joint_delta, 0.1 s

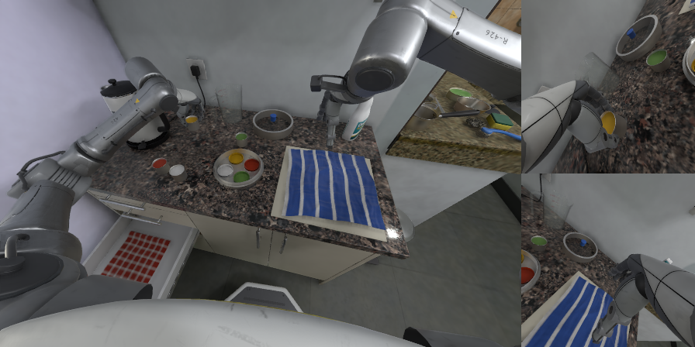R joints 82 56 -51 117 -113 97 -107, 551 -111 1086, 0 0 -100, 100 0 0, 104, tips 9 -10 133, 25 112 135, 7 113 135, -11 113 131. L joints 40 57 -24 110 52 -80 10, 689 357 980, 11 22 -97, -88 48 0, 42, tips 14 -20 134, 25 -77 135, 6 -80 135, -12 -73 131. Torso joints 686. Base. Camera 131 11 1379, 63 8 -77, 13 -99 0

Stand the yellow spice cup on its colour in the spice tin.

R501500501500501500500500 L532468482498527500449485t501478495i499513497m500508498r500502499 B500500500
